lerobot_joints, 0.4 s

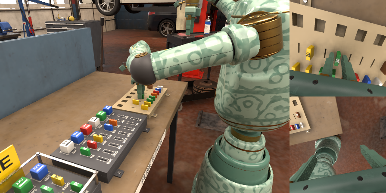R joints 141 61 -101 132 -98 119 -150, 331 -242 300, 0 0 -100, 0 -100 0, 110. L joints 81 24 -84 95 109 -109 105, 486 80 41, 0 0 -100, 0 -100 0, 20. Torso joints 290. Base. Camera 172 838 427, 33 -84 -43, -93 -36 -1
{"right_j1.pos": 141.5, "right_j2.pos": 61.2, "right_j3.pos": -101.1, "right_j4.pos": 131.9, "right_j5.pos": -97.8, "right_j6.pos": 118.5, "right_j7.pos": -149.7, "right_grip.pos": 100, "left_j1.pos": 81.5, "left_j2.pos": 23.6, "left_j3.pos": -84.5, "left_j4.pos": 94.5, "left_j5.pos": 108.7, "left_j6.pos": -109.1, "left_j7.pos": 105.3, "left_grip.pos": 18, "t1.pos": 289.6, "forward.pos": 0.0, "left.pos": 0.0, "turn_left.pos": 0.0}

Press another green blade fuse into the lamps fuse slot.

{"right_j1.pos": 141.5, "right_j2.pos": 61.2, "right_j3.pos": -101.1, "right_j4.pos": 131.9, "right_j5.pos": -97.8, "right_j6.pos": 118.5, "right_j7.pos": -149.6, "right_grip.pos": 100, "left_j1.pos": 81.4, "left_j2.pos": 23.8, "left_j3.pos": -84.4, "left_j4.pos": 94.5, "left_j5.pos": 108.6, "left_j6.pos": -109.0, "left_j7.pos": 105.1, "left_grip.pos": 0, "t1.pos": 289.6, "forward.pos": 0.1, "left.pos": 0.0, "turn_left.pos": 0.0}
